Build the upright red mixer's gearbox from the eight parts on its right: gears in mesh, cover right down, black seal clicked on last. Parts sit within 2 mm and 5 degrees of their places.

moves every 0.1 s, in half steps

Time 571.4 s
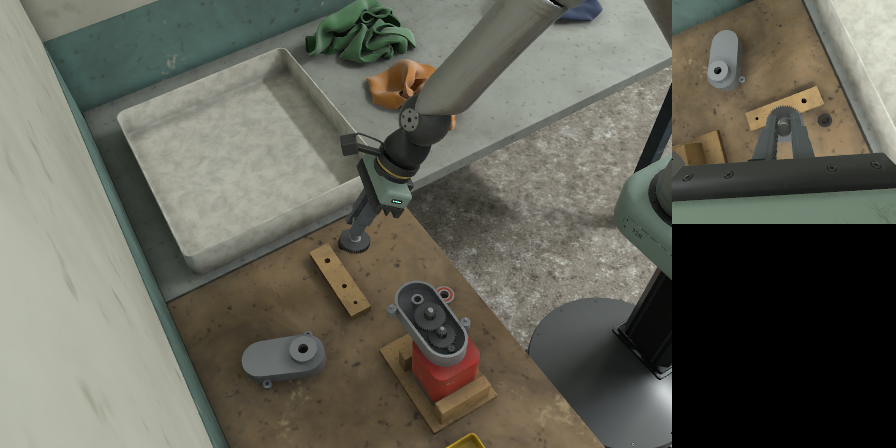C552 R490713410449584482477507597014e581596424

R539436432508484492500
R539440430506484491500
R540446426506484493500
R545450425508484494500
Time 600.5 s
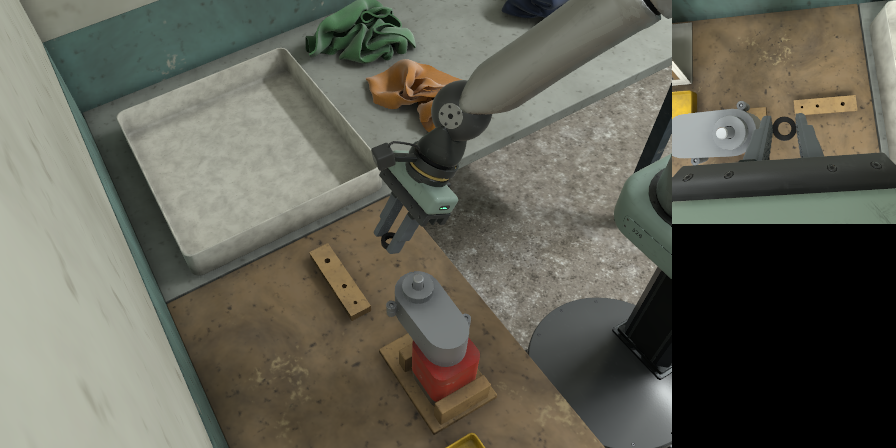C552 R503693387455586476452500588026e601587398

R542470418500492500500
R541478422500492500500
R527494443500494500500
R513512473
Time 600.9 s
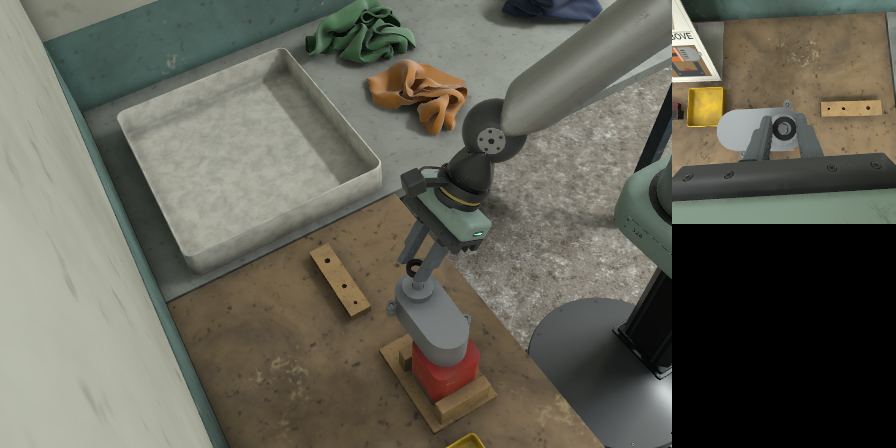C552 R512689372456586474447500585026e609584397

R504516491
R502508499
hold
hold
hold
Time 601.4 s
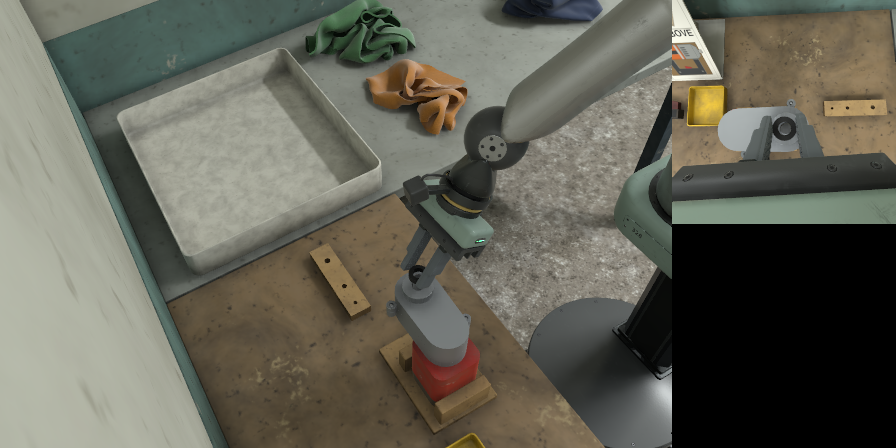C552 R512691370457586473447500585026e609585396

hold
R498502501
R498506501
R500508500
R500510500
